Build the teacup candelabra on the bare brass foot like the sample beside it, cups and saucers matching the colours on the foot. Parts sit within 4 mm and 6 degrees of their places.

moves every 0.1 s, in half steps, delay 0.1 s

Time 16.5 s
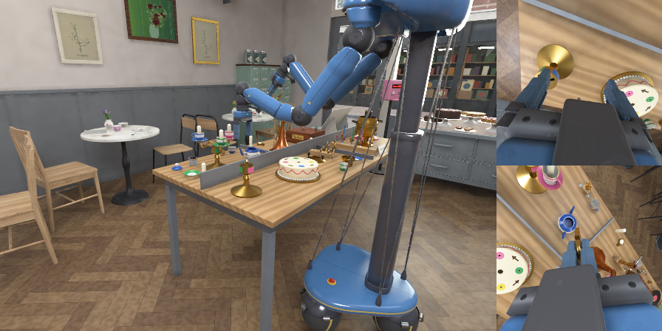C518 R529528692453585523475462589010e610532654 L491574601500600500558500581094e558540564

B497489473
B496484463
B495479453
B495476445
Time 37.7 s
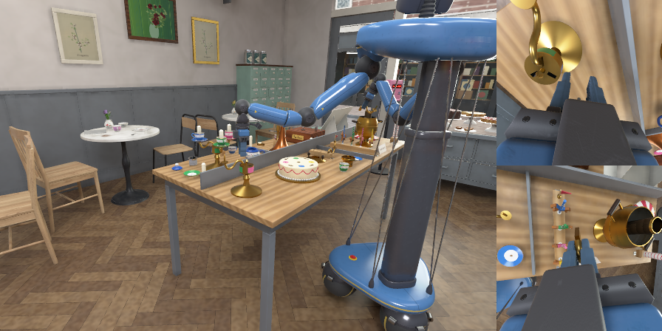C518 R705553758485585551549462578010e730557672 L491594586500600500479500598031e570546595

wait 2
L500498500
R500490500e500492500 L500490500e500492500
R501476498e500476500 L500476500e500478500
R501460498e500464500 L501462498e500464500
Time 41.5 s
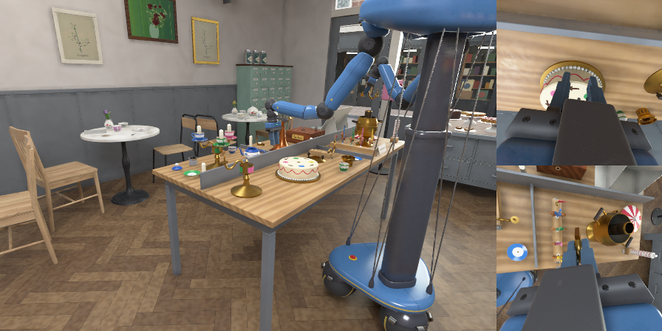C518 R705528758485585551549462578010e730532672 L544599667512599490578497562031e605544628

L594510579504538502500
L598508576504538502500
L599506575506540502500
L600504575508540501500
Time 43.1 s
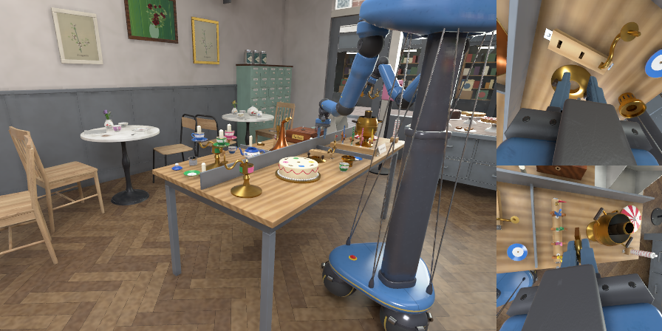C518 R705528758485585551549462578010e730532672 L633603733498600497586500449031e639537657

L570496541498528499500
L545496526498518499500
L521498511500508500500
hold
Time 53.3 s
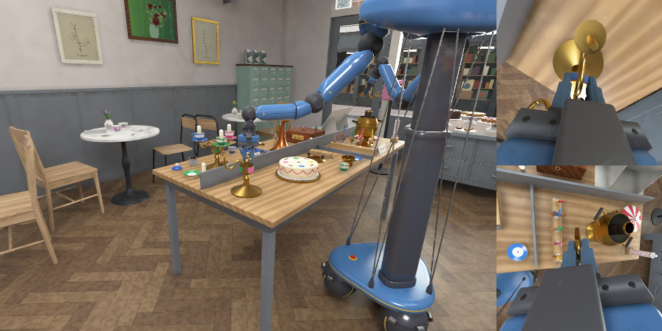C518 R705528758485585551549462578010e730532672 L498600579498600498598502480028e578529593

L500470500
L500456500
L501448503500500500540
L504456517501504498540
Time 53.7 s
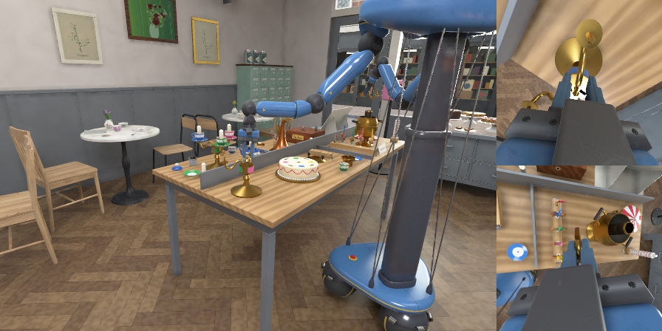C518 R705528758485585551549462578010e730532672 L498591579498600498598502480028e578530593

L507472535501508498540
L512490557503514499540
L517504577503518499540
L526510598503522499540
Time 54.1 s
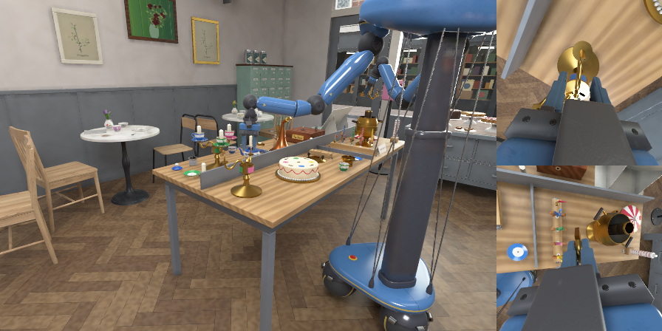C518 R705528758485585551549462578010e730532672 L501588591499600499596501471056e581533598

L534510614503524499538
L540512621503524499500
L545512619502522496500
L550512617502520496500
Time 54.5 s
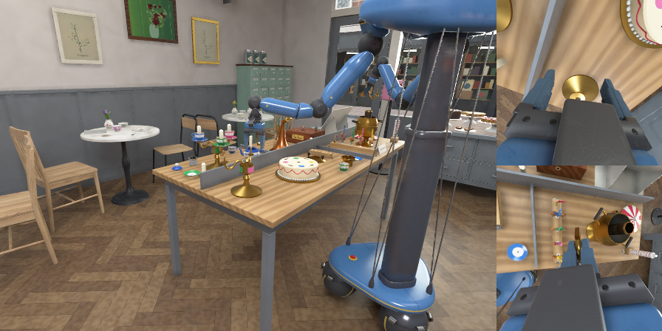C518 R705528758485585551549462578010e730532672 L509590617500600501589500454094e588538608

L556512613502518496500
L561514611502518496500
L565514608502516494500
L571512604502514494500
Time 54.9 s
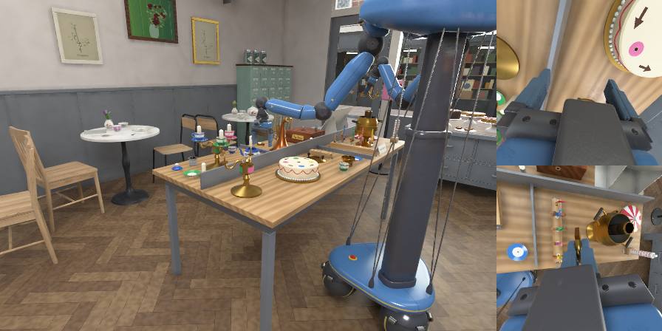C518 R705528758485585551549462578010e730532672 L522593642503600501582498443094e596542617

L576512602500514496500
L580512597500512496500
L582512594500510496500
L588514590498508495500
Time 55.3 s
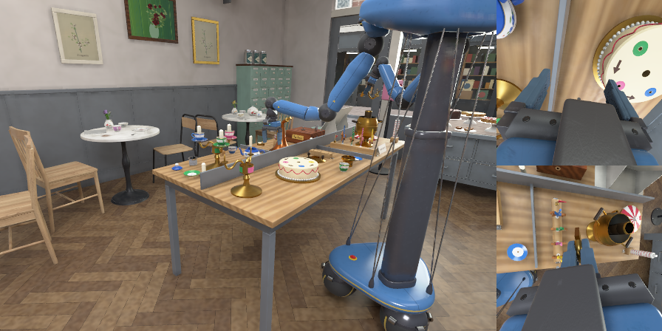C518 R705528758485585551549462578010e730532672 L539596663506600500576495436094e604545623

L591514587498508495500
L595514582497506497500
L600516577497504497500
L604516573495502496500
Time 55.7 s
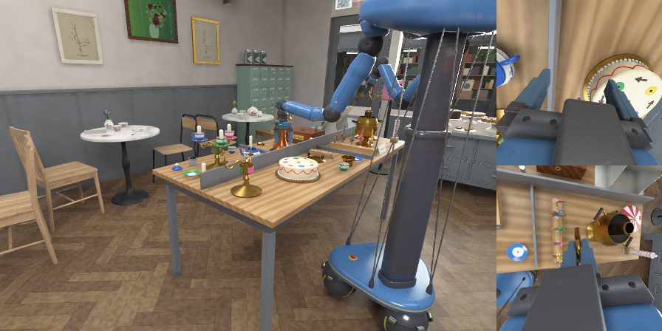C518 R705528758485585551549462578010e730532672 L560600682508600497573492432094e613546629

L605514569494502498500
L608514563496502498500
L610516558496500500500
L613518552496496500500
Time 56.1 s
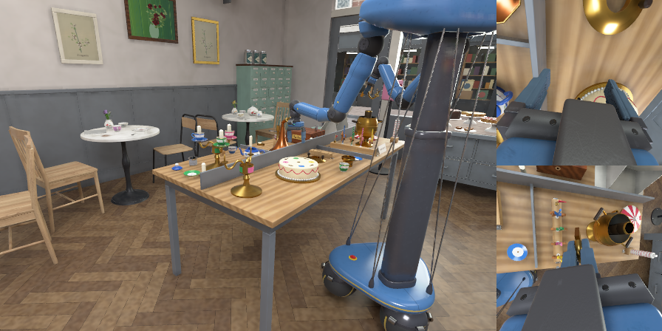C518 R705528758485585551549462578010e730532672 L584603697509599492573488432094e621547633

L614516549496496500500
L616516543495496502500
L618516539497494503500
L620516534498492504500
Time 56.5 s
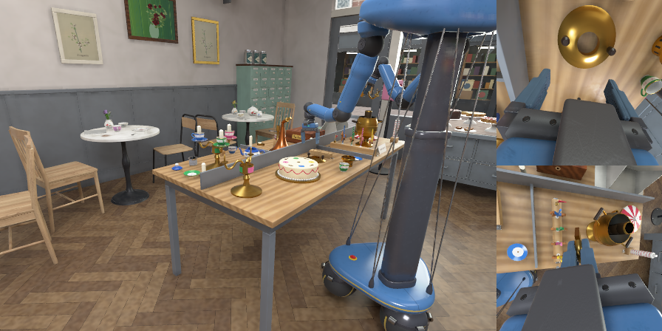C518 R705528758485585551549462578010e730532672 L609607707507599488575487435094e629547637

L619516531498492506500
L622516526499490506500
L623516522500490504500
L624516516502488505500
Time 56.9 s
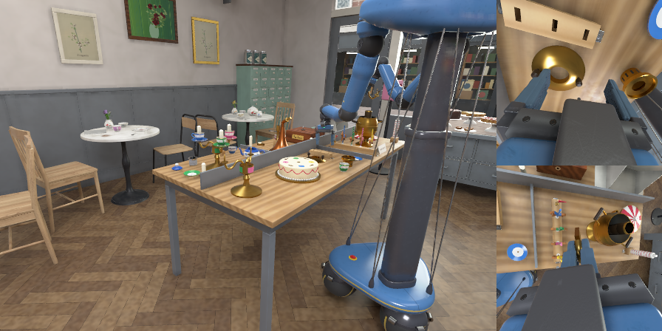C518 R705528758485585551549462578010e730532672 L636611713503599488580490441094e638546640

L624512516505488504500
L625512512507488505500
L624510509509488504500
L619508505510488502500
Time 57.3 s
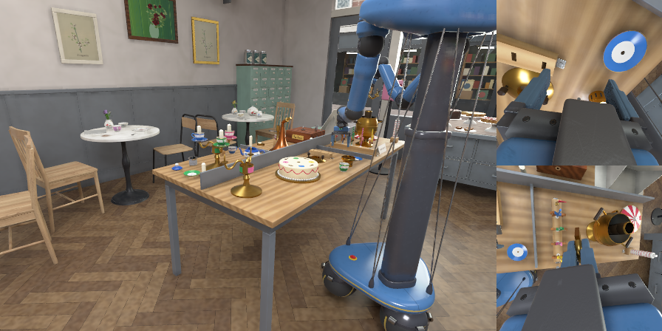C518 R705528758485585551549462578010e730532672 L664614716499600492586496448094e648545643

L609506505511488500500
L588506503509490499500
L566510502508492497500
L542526503505494498500
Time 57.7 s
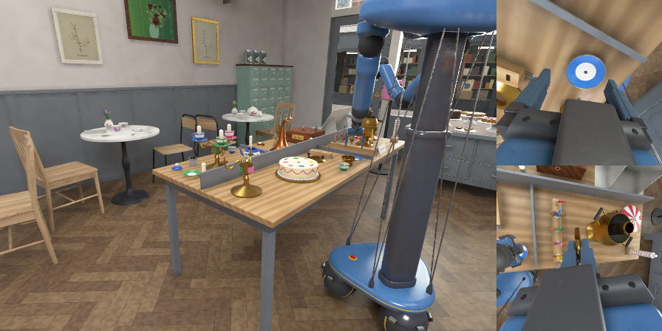C518 R705528758485585551549462578010e730532672 L684616717499600499589500455094e656543644

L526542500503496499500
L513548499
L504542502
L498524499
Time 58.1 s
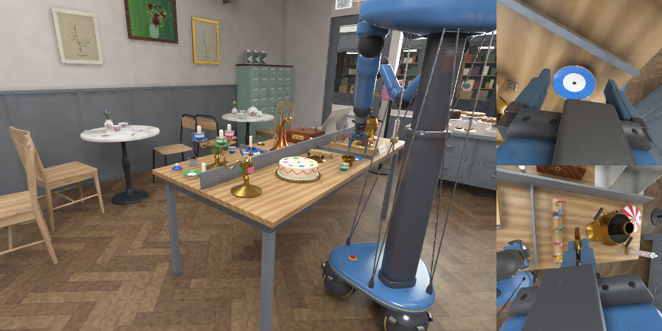C518 R705528758485585551549462578010e730532672 L687626717500600500590500457094e658541647

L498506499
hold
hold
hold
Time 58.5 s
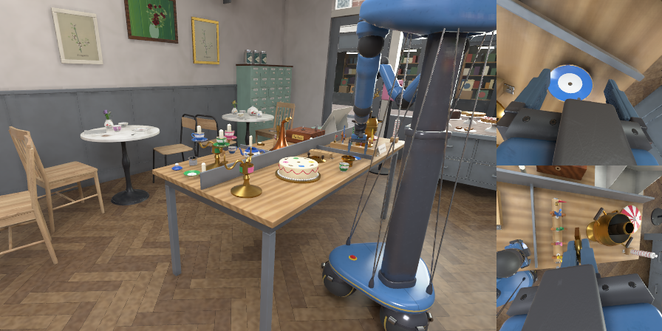C518 R705528758485585551549462578010e730532672 L687626717500600500590500457094e658541647

hold
hold
L493486510500514500500
L489470521500526500500
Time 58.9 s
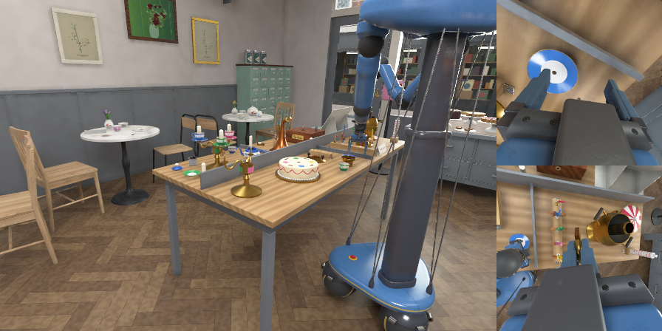C518 R705528758485585551549462578010e730532672 L687626717500600500588500453094e658540648

L483458530502534501500
L479458530500540500500
L481476524500534500500
L488498517500522500500
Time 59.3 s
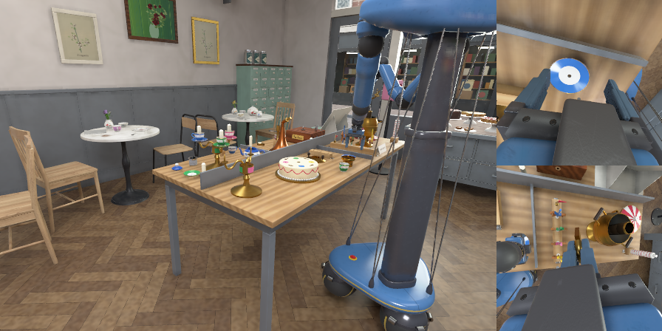C518 R705528758485585551549462578010e730532672 L683618724500600500573500432094e657539651

L494520508500510500500
L498532504
L501536498
L500532500
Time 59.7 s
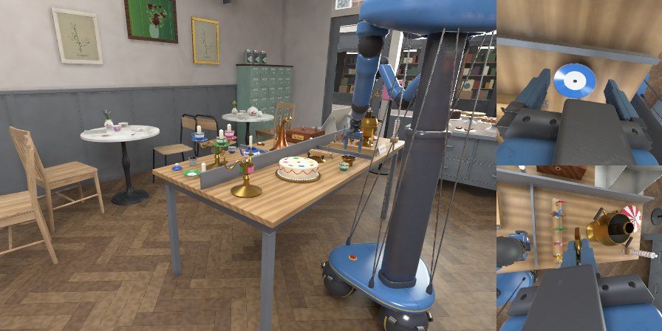C518 R705528758485585551549462578010e730532672 L682624725500600500570500428094e658536654

L499520497
L500506500
hold
hold
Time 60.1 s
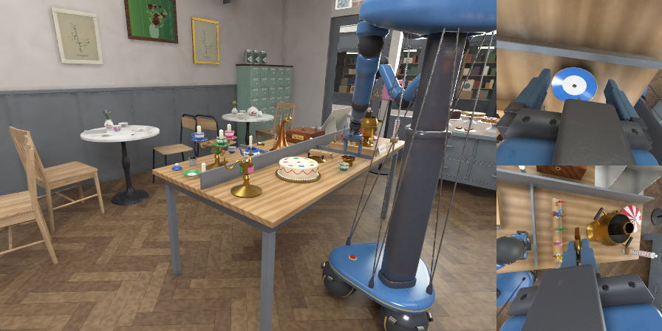C518 R705528758485585551549462578010e730532672 L682627725500600500570500428094e658535656

hold
hold
L499482502
L498466504
L497456503
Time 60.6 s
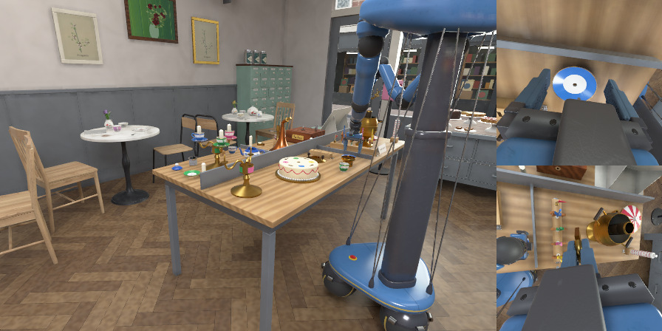C518 R705528758485585551549462578010e730532672 L682623726500600500570500428094e657536654

L497458501
L498480499
L500508500
L500526500
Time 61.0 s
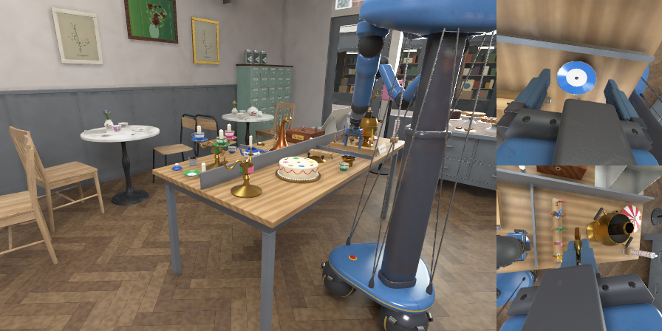C518 R705528758485585551549462578010e730532672 L681619726500600500570500428094e657538653

L500530500
L500532500
L500530500
L500518500
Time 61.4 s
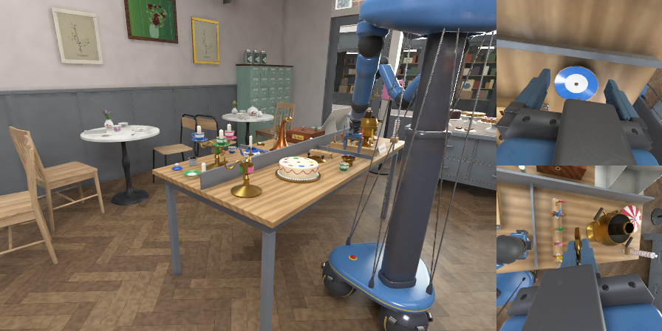C518 R705528758485585551549462578010e730532672 L681626726500600500570500428094e658535656

hold
hold
hold
L500482500
L502466501
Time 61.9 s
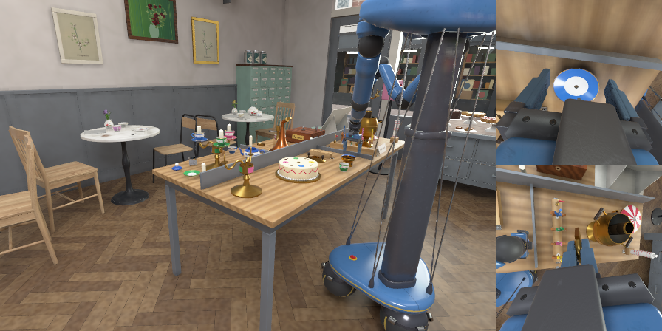C518 R705528758485585551549462578010e730532672 L681626726500600500570500428094e658535656

L500456500
L499456497
L499480497
L501508498
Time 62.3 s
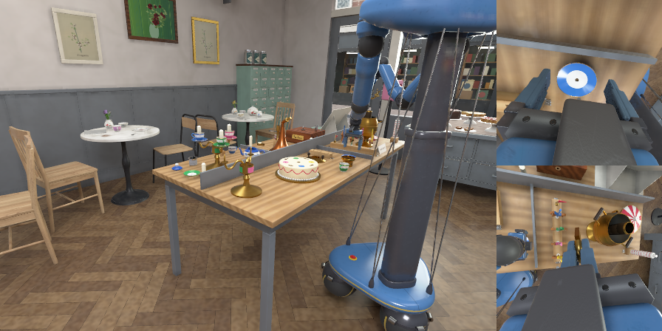C518 R705528758485585551549462578010e730532672 L681618726500600500570500428094e657538653

L500526500
L500532500
L500532500
L501530498
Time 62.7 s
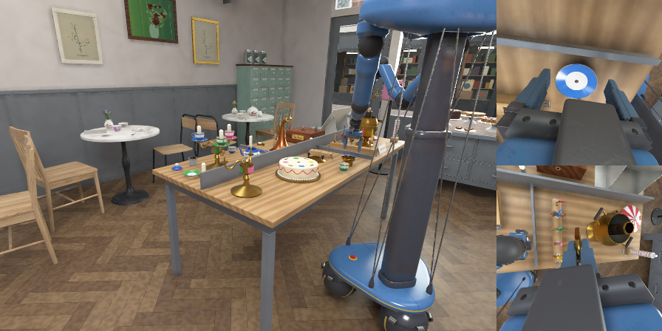C518 R705528758485585551549462578010e730532672 L681624726500600500570500428094e658536655

L500516500
hold
hold
hold
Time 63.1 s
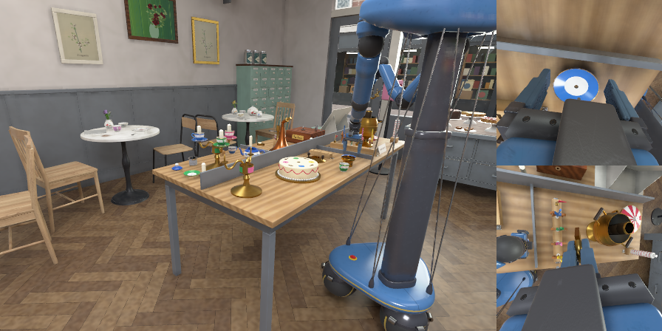C518 R705528758485585551549462578010e730532672 L681627726500600500570500428094e658534657

L500484500
L500466500
L500456500
L501458498
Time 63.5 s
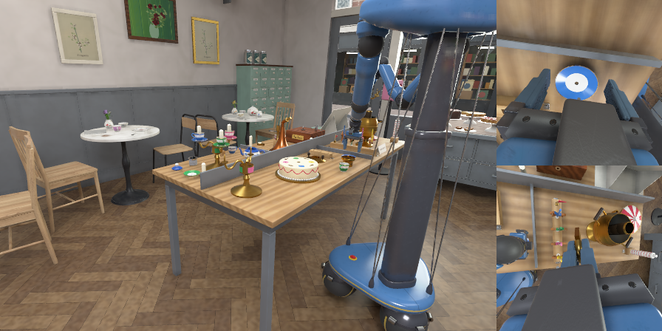C518 R705528758485585551549462578010e730532672 L681621726500600500570500428094e657537654

L499482497
L499508497
L500524500
L500530500
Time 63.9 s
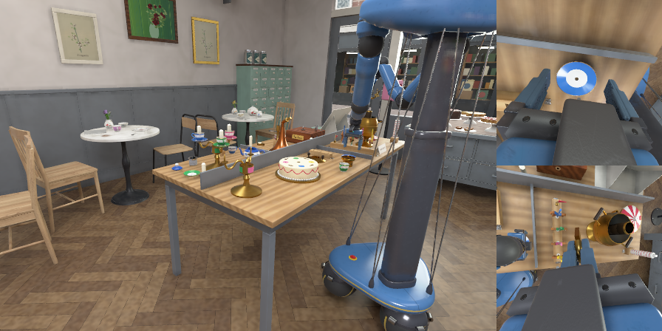C518 R705528758485585551549462578010e730532672 L681621726500600500570500428094e657537654

L500532500
L501530498
L500516500
hold
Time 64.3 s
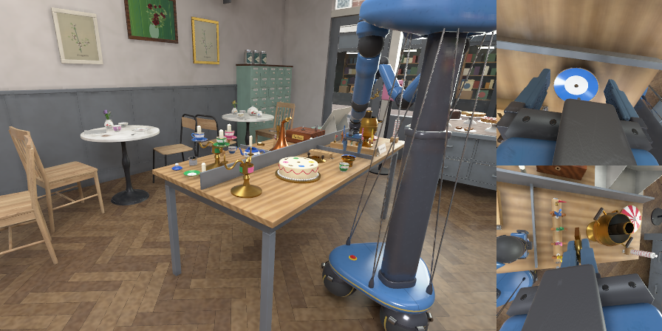C518 R705528758485585551549462578010e730532672 L681627726500600500570500428094e658534657

L500500500
hold
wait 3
L500482500
L500466500
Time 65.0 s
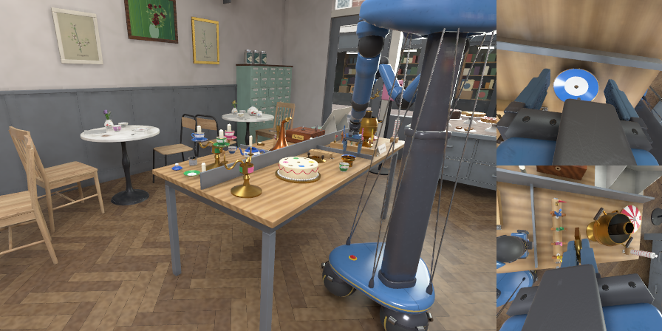C518 R705528758485585551549462578010e730532672 L681626726500600500570500428094e658535656

L500458500
L501458498
L499480497
L499508497
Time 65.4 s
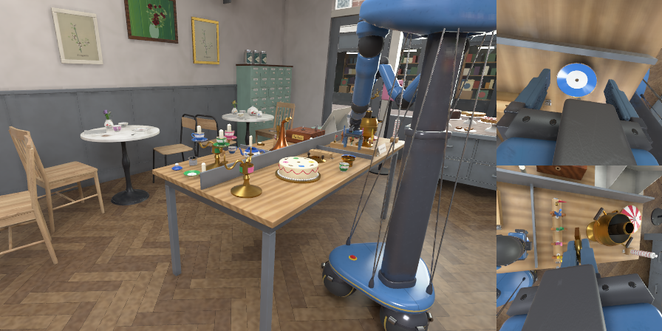C518 R705528758485585551549462578010e730532672 L681618726500600500570500428094e657538653

L500526500
L500530500
L500532500
L501530498
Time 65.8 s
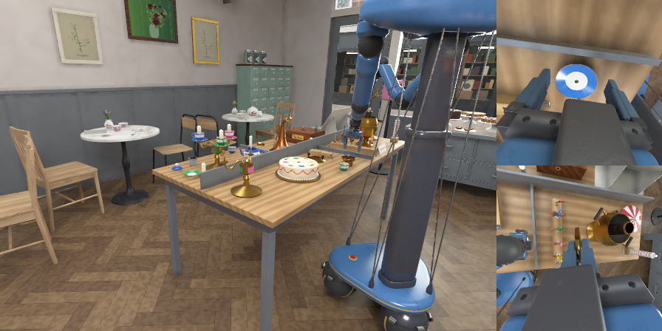C518 R705528758485585551549462578010e730532672 L681624726500600500570500428094e658536655

L500516500
hold
hold
hold
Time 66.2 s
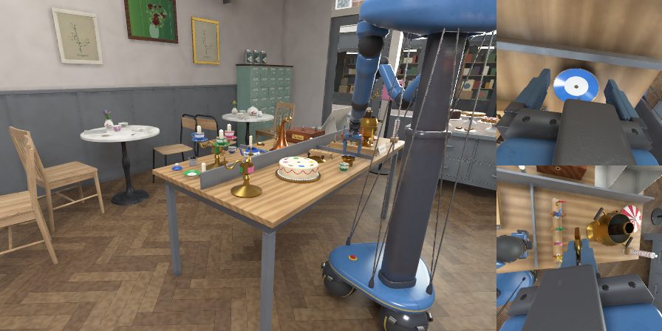C518 R705528758485585551549462578010e730532672 L681627726500600500570500428094e658534657

L500484500
L502466501
L500456500
L501458498
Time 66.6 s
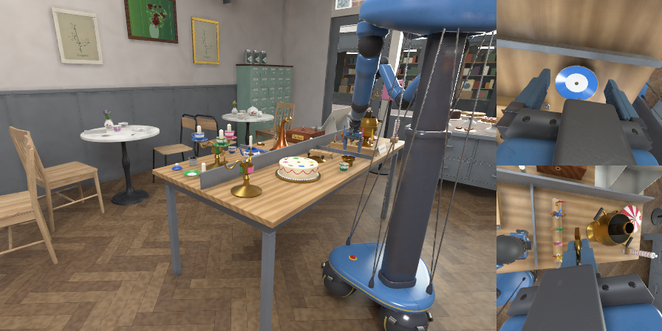C518 R705528758485585551549462578010e730532672 L681621726500600500570500428094e657537654

L499482497
L499508497
L500524500
L500530500
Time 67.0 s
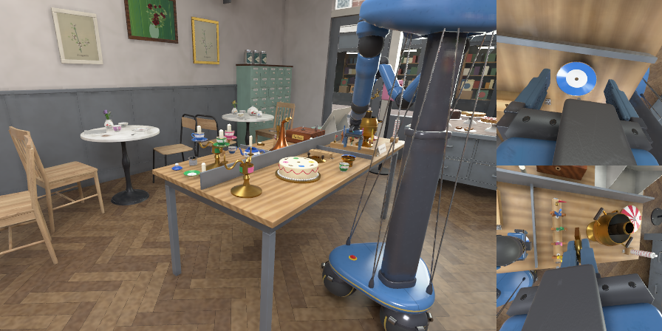C518 R705528758485585551549462578010e730532672 L681621726500600500570500428094e657537654

L500532500
L501530498
L500516500
hold
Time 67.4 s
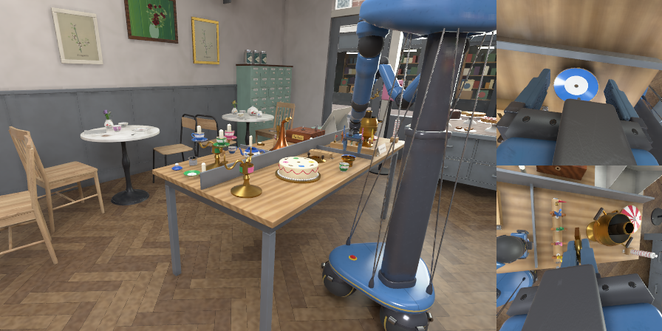C518 R705528758485585551549462578010e730532672 L681627726500600500570500428094e658534657

hold
hold
L500514500
L500528500
L500528500
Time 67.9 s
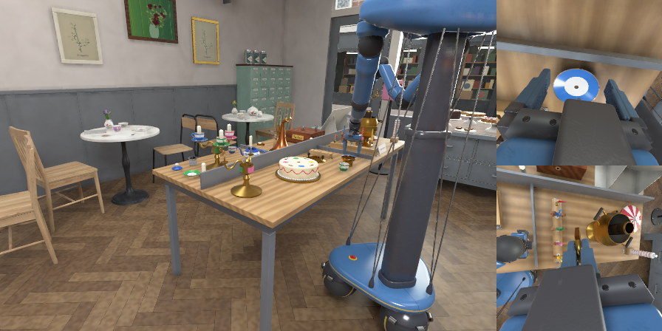C518 R705528758485585551549462578010e730532672 L681629726500600500570500428094e659532660

L500526500
L499520497
L494512493
L487506486
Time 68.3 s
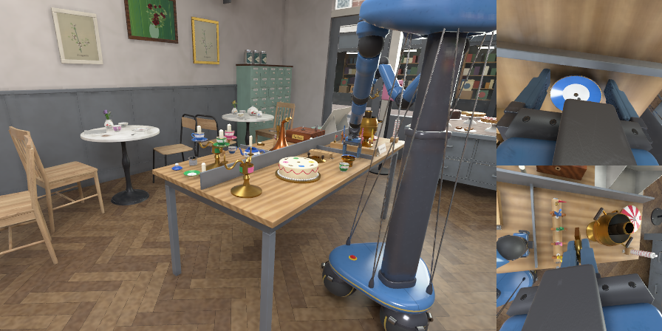C518 R705528758485585551549462578010e730532672 L681634726500600500570500428094e661526666

L482502481
L483498480
L489498489
L495500496
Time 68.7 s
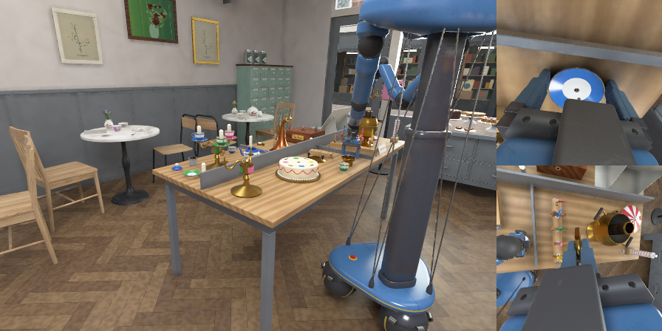C518 R704527758485585551549462578010e730532672 L678635722500600500570500428094e657535656

hold
L500500500500500500495
hold
hold
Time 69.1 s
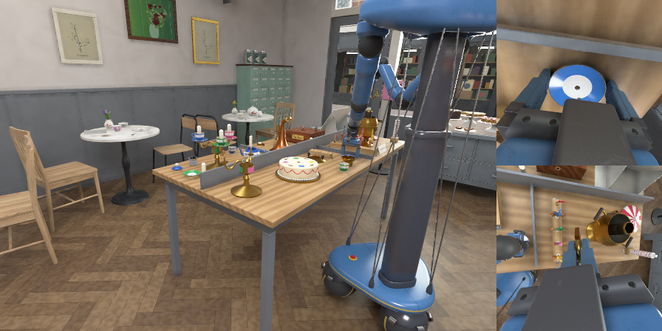C518 R705528758485585551549462578010e730532672 L677635722500600500570500428094e657535656

hold
L500498500500500500505
hold
hold
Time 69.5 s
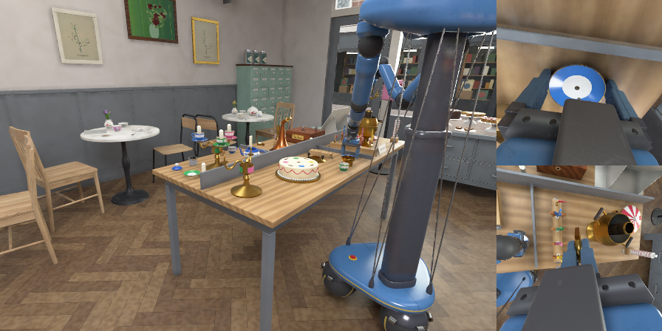C518 R705528758485585551549462578010e730532672 L677635722500600500570500428092e657535656

hold
hold
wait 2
L501498498
hold
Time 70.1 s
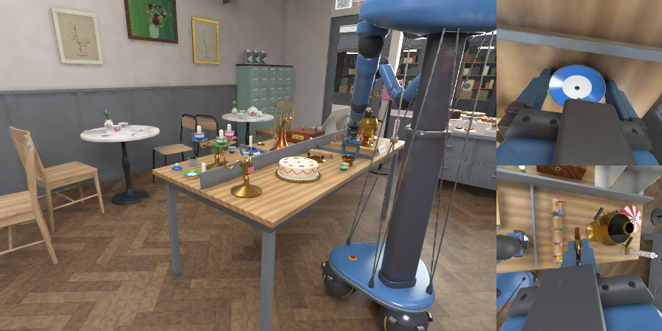C518 R705528758485585551549462578010e730532672 L677635722500600500570500428092e656535656

hold
L500496500
L500486500
L500474500
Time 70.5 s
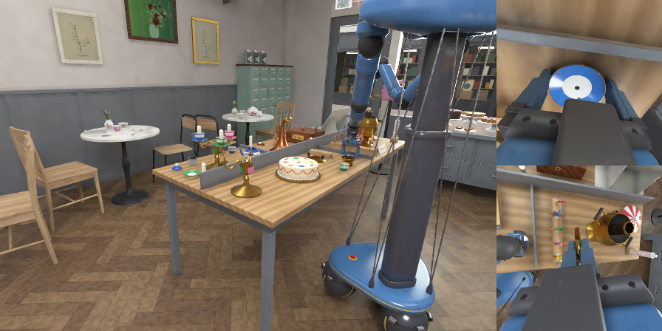C518 R705528758485585551549462578010e730532672 L678634722500600500570500428092e656536655

L501470498
L501468498
L499454497
L494440499
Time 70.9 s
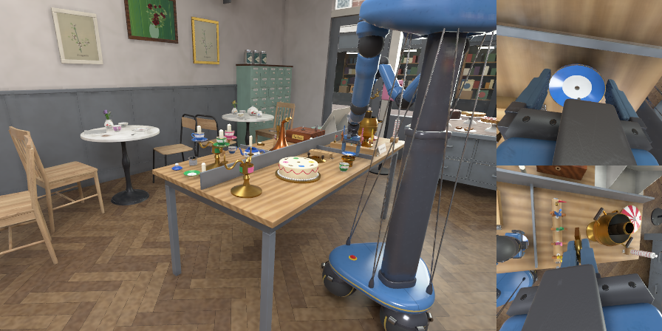C518 R705528758485585551549462578010e730532672 L678627722500600500570500428092e655540650

L475446498499496502500
L453458497497492501500
L434476496497488501500
L419488496497484501500
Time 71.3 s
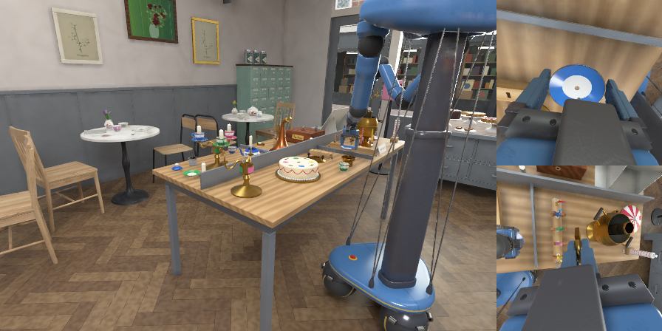C518 R705528758485585551549462578010e730532672 L671616722500600500573500431092e650543645

L399494492497478503500
L381492488497474503500
L373490483497472501500
L372488478497470501500
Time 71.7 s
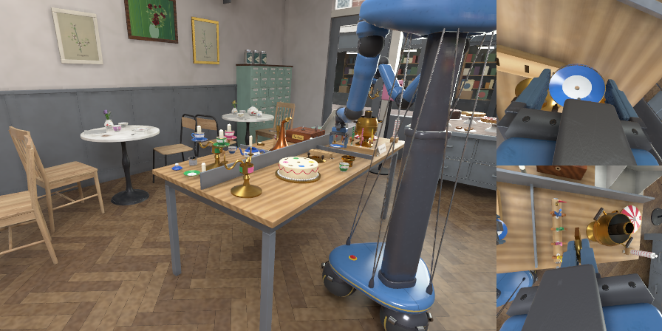C518 R705528758485585551549462578010e730532672 L647615719499600497583499445092e641546641

L374486475497468503500
L375484471497466503500
L375482466497464501500
L377480463497464501500
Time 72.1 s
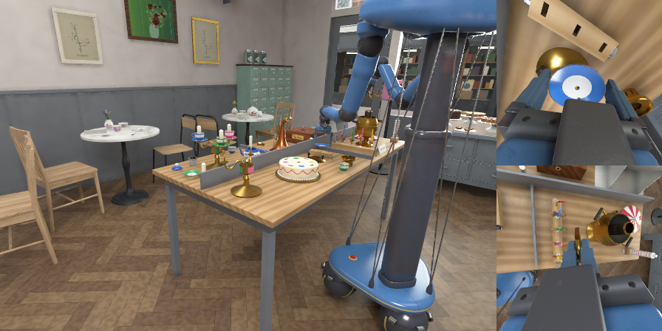C518 R705528758485585551549462578010e730532672 L620612713500600495594498467092e632547637

L378480461497462501500
L379478457497460501500
L381474453500460500500
L383474452500458500500
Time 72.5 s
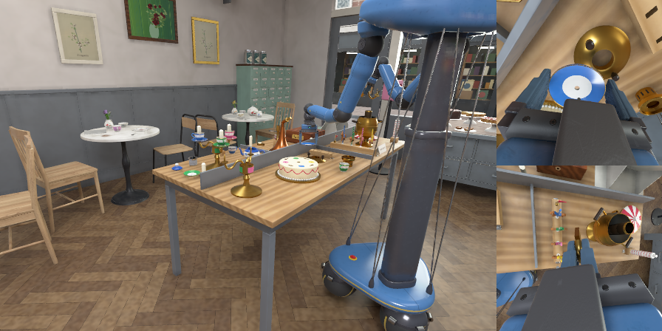C518 R705528758485585551549462578010e730532672 L593607704502600494600498496092e624547634

L385474449499456502500
L386472447499456502500
L387472443500456500500
L389472440500456500500
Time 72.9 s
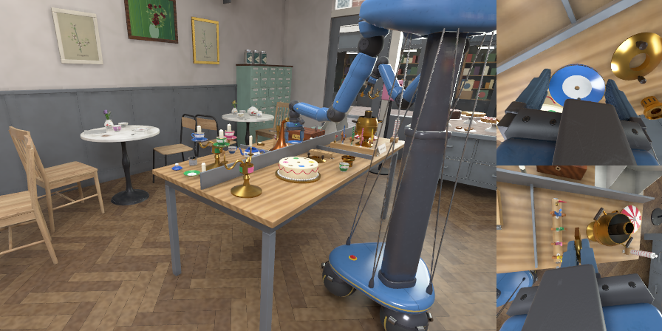C518 R705528758485585551549462578010e730532672 L568601692504600495596498529092e614545633

L392470437499456502500
L394468433499454502500
L395468429501454503500
L398468428501454503500
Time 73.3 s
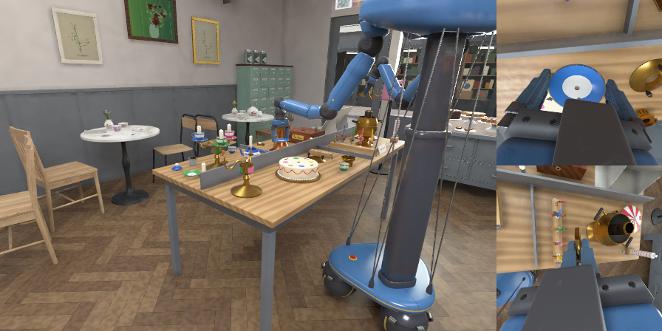C518 R705528758485585551549462578010e730532672 L544595678505600497580498560092e602542630

L402468424499454502500
L404466420501456503500
L408466415501456503500
L409468411501454503500
